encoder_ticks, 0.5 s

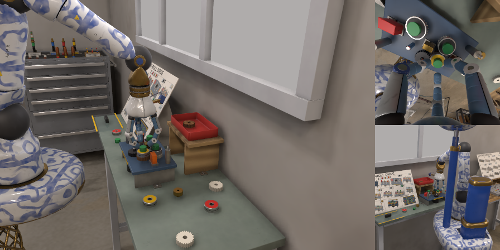R joints 13 9 26 118 -5 53 83, 421 71 118, 1 0 -100, 39 -92 0, 30, tips 0 -23 147, 20 12 147, -20 12 147. Torso joints 493. Base. Camera 567 -746 502, -1 93 -37, 100 2 2
2198,2149,2348,3393,1994,2656,2990,30,0,-23,147,20,12,147,-20,12,147,493,0,0,2048

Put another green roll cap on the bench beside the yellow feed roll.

2191,2172,2344,3404,1980,2625,3002,20,0,-18,147,15,9,147,-15,9,147,493,0,0,2048
